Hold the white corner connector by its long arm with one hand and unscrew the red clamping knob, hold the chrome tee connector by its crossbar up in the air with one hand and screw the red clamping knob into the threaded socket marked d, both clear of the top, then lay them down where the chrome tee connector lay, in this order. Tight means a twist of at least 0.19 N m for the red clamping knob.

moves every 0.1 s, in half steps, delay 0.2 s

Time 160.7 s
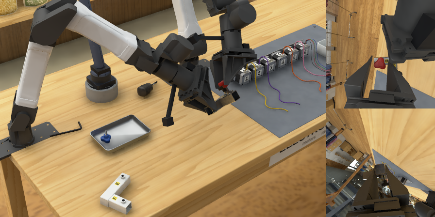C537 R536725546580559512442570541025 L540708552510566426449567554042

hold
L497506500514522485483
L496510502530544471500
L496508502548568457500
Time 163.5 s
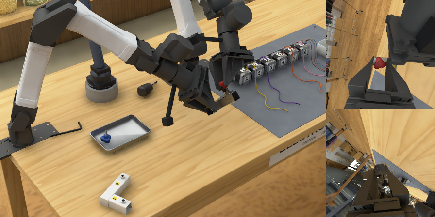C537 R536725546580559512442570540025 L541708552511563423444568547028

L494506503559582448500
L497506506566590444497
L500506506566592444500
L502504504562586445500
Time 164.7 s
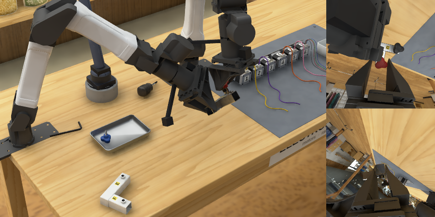C537 R536725546580559512442571541025 L540710553513596476551514585040

L498490496433410558500
L500492497434414556500
L501496499444422552500
L501500499458440540500
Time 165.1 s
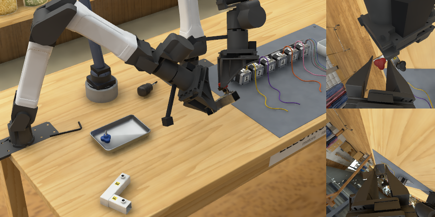C537 R536725546580559512442571541025 L540709552504579439482560578040

L503502500473462526485
L501504501499498501500
L499504501523534478500
L494508503547566459500
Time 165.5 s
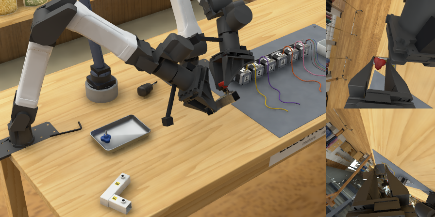C537 R535725546580559512442570541025 L541708552512563424443567547029

L494508503560584447500
L497508506566590444500
L500506506564590443500
L504504504563588444500
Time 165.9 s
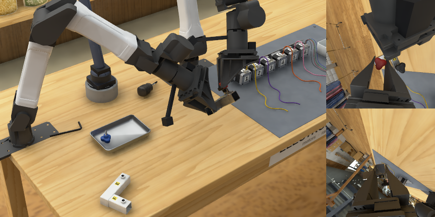C537 R536725546580559512442571540025 L540709552503583445493555583028

L506502503559582448500
L506500500545564460500
L506500497526538475512
L501498493497502497500
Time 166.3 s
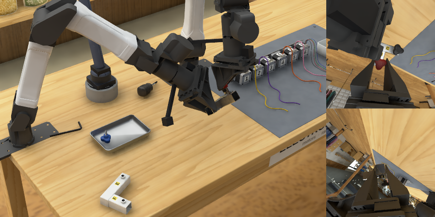C537 R536725546580559512442571540025 L541711554515597480557508582028

L498496490472468521500
L497496492452438540500
L497494494441418552500
L497492497436412557500
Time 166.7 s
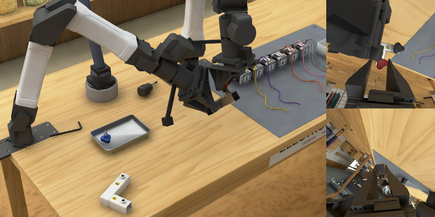C537 R536725546580559512442571540025 L541710553513596476551515585040

L497492494433410558500
L500494494437414556500
L503494497442420553500
L503496500458440540500
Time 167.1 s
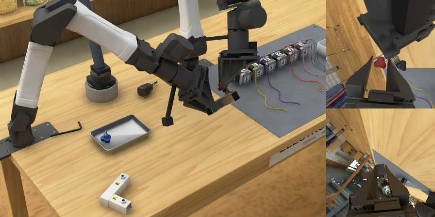C537 R536725546580559512442571540025 L541709552504579439482560578040

L500498503471462525485
L501502501499498501500
L499506501523534478500
L493508502547564459500
